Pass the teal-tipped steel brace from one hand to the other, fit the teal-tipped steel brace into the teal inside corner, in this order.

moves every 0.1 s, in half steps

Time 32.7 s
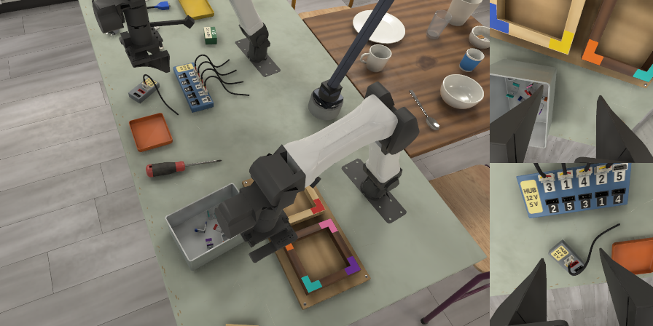C556 R453689457502600499553498415075 L528691331499600501552502415075

hold
E490502
E465507
E434514
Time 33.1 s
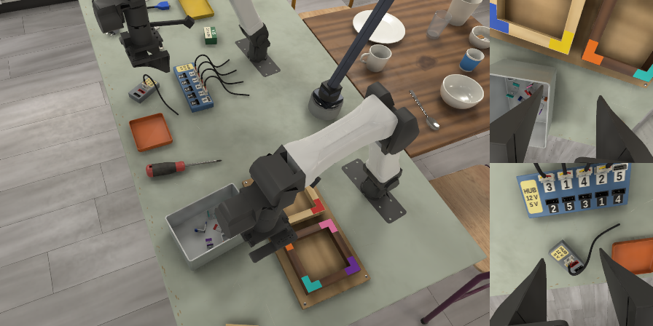C556 R453689456502600498553498416075 L528691331499600501552502415075

E410519
E407519
E426515
hold
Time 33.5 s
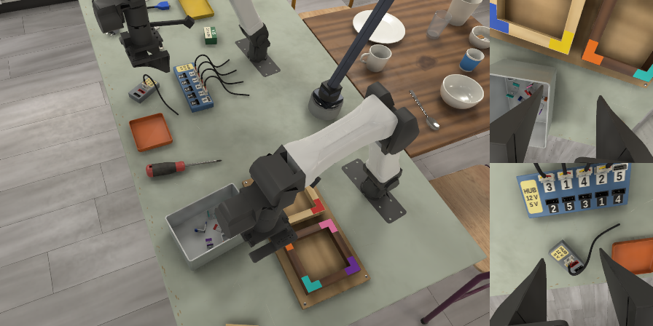C556 R453689456502600498553498416075 L528691331499600501552502415075

hold
hold
hold
hold
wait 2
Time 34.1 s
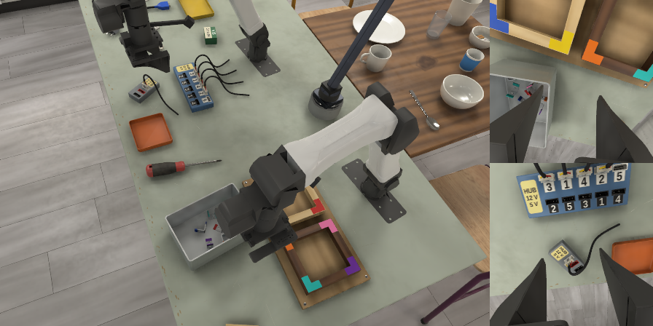C556 R453689456502600498553498416075 L528691331499600501552502415075

L485502513504482499493
L469504525507462496479
L445504538510432496500
L424506546512408495486
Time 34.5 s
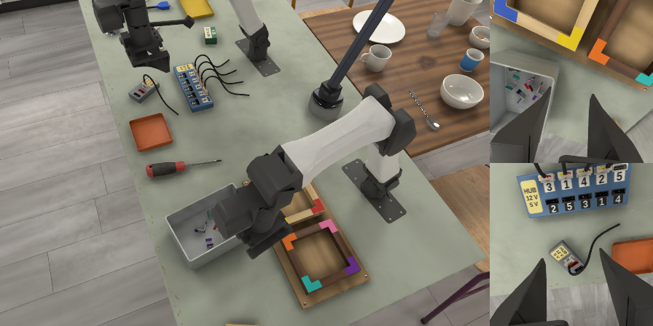C556 R453689456502600498553498416075 L524690332498600501564503423043

L412508557513388494500
L407508564513376491486
L407508564515368490500
L408506563513368488493
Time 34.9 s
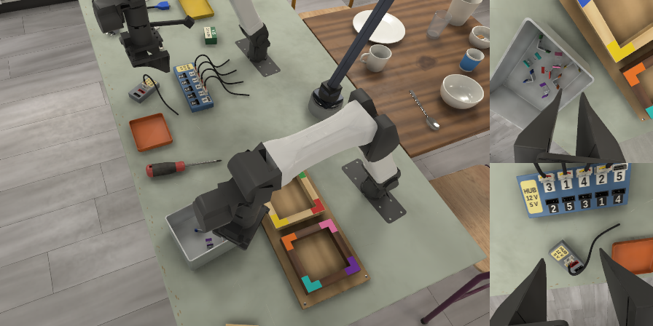C556 R453689456502600498553498416075 L512691339497600504593504464019

L419508556513380488500
L432508547513398488500
L454508536512424489500
hold
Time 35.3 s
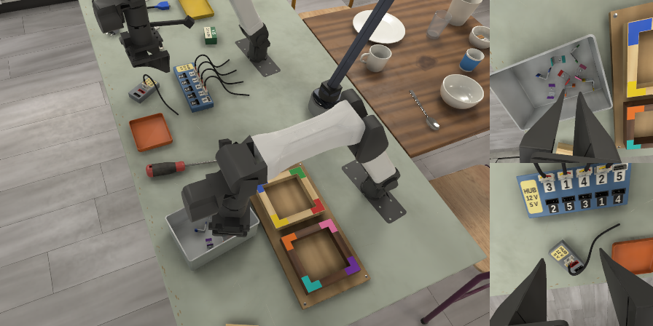C556 R453689456502600498553498416075 L503691344497600506600503507019

hold
hold
L477512507496478496500
L457520503489470497500
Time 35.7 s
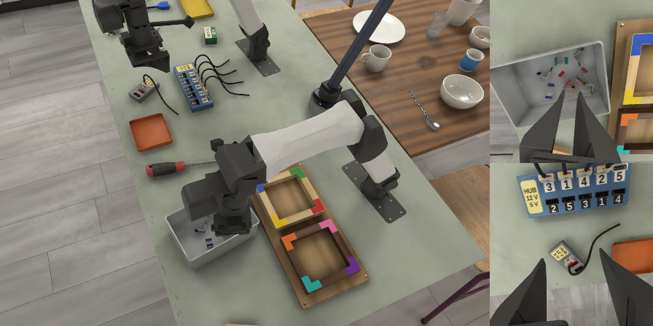C556 R453689456502600498553498415075 L501691345497600506599502517019

L433530506482452497500
L420546509479438497500
L436572509482442495500
L459592505485452492500
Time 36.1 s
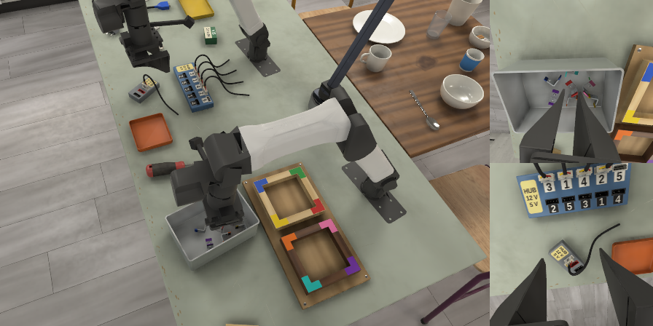C556 R453689456502600498553498416075 L493695348498600499593502537019

L476594494489466494500
L492590491
L494570490495486494500
hold
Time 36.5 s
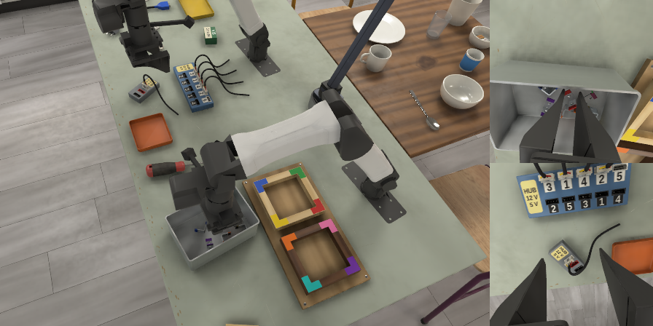C556 R453689456502600498553498415075 L493704348502600497589499546019

hold
hold
L492518494500502503500
L493510493501506507500
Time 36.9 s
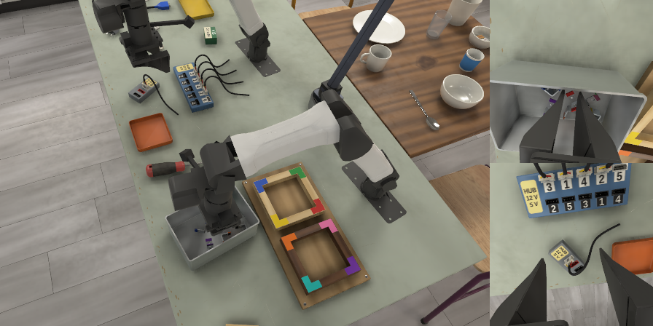C556 R453689456502600498553498416075 L492704348500600497588501547019

L491504492501510510500
L492504494502512511500
L492516494
L495532494502506506500
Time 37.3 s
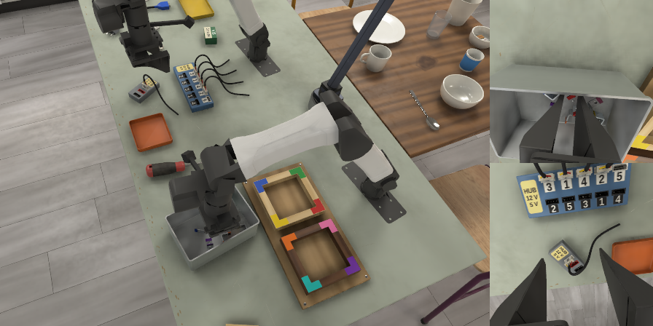C556 R453689456502600498553498415075 L492707347499600497590502544019

L496544496503504503500
L495546497504502502500
L493546498
L496544498
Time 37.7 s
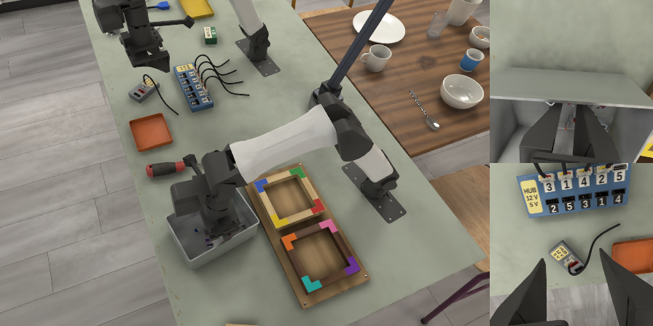C556 R453689456502600498553498416075 L492710347498600497590503543019

hold
L497534497
hold
hold
